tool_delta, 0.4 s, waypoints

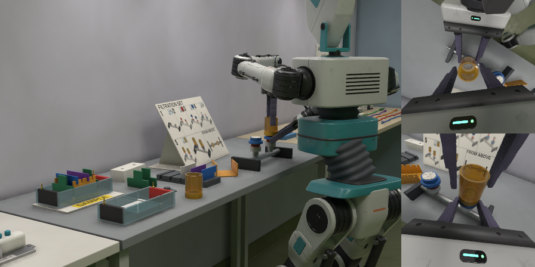R 317 405 2435, -80 57 16, 19 -1 98, 56. L 308 329 2437, -1 100 0, 7 0 -100, 69. Base. Camera 1281, 0 15 99, 100 0 0

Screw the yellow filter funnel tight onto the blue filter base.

R499500501500500500490 L500500500501500397500 B500500500
